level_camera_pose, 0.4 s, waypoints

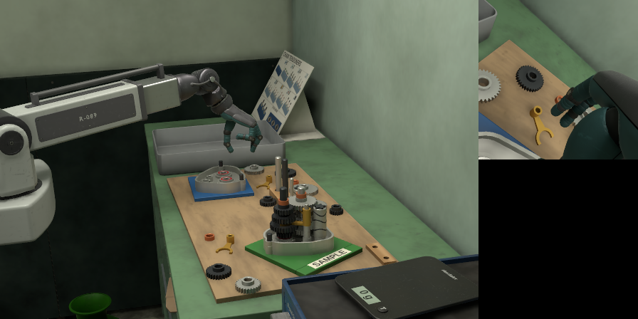R -15 564 1846, -4 100 -1, 98 4 21, 49, tips 15 14 122, 23 81 123, 6 76 123, -8 31 78, -18 32 70. Base. Camera 695, -1 31 95, 100 4 0
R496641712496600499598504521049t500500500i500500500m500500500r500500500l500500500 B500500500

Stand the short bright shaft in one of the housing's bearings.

R513635695497600499598503520033t500510500i500490500m500495500l501501500
